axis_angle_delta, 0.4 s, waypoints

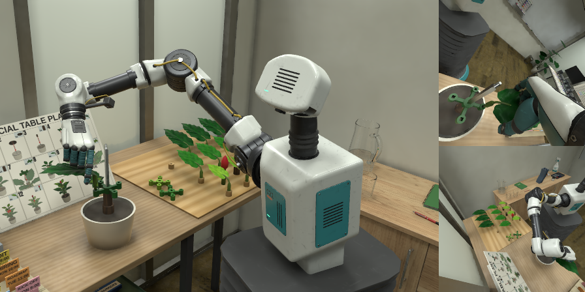R 473 -361 240, 14 7 -99, -5 100 6, 55, tips 15 -1 124, 15 94 126, 6 44 65, -10 42 57, -22 42 52. Base. Camera 684 782 823, -43 -81 -40, -89 45 6

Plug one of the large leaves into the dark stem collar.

position: 0.0 -0.2 -0.9; rotation: 0.11 0.08 -0.99 0.8; gripper: 4.0; thumb: 0.0 0.6 0.1; index: 0.0 -0.6 0.1; middle: 0.0 0.0 0.0; ring: 0.0 0.0 0.0; little: 0.0 0.0 0.0
